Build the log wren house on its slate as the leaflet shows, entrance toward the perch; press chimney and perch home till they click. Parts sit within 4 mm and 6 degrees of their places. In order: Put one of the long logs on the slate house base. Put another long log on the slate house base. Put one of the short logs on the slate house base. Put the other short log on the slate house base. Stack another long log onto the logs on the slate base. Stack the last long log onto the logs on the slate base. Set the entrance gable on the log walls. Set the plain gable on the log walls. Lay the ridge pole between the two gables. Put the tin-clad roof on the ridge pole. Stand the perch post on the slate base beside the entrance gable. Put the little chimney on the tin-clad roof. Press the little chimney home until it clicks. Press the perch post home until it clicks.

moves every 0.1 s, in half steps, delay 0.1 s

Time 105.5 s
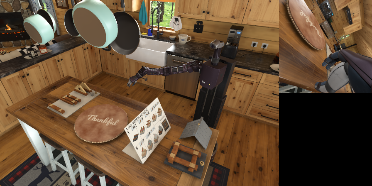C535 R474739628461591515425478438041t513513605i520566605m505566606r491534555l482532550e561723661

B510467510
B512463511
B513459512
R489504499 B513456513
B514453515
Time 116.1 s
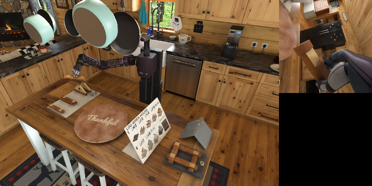C535 R364691584453578458529469409030t513517604i520560605m505560605r492535547l482535543e404705663

B494558553
B493562558
B492566562
B492569565
R495502497 B492570566
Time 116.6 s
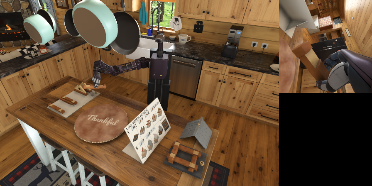C535 R420692545463578449547469418029t511517605i520559605m505560605r492536547l482535543e444705630

Rt502513498 B493570566
B493568564
B493565562
B494562559
B494558553
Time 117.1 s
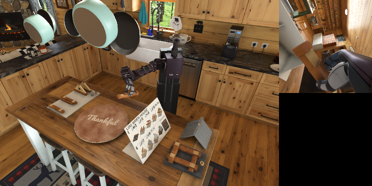C535 R490692517477578442566469431029t512517605i520560606m505560605r492536547l482535543e495705603

B495552547
B495545541
R486498502 B497537533
B498527524
B498518517
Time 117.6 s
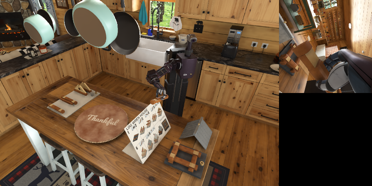C535 R538691508484578439575469441029t512517605i520560606m505560605r492536547l482535543e526705596

B499508509
B504501505
B514496508
B526492516
B538490524
